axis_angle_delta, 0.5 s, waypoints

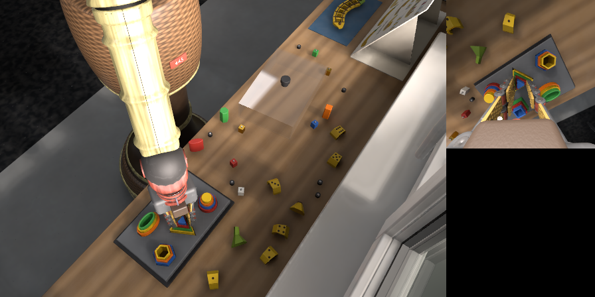R 547 -286 839, 0 -1 -100, -33 -94 1, 28. Base. Camera 859 -409 1684, -39 34 -85, 68 74 -2

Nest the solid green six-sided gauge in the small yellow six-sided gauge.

position: -3.6 6.1 4.4; rotation: 0.23 0.00 0.97 3.8; gripper: 3.2
base: 0.0 0.0 0.0
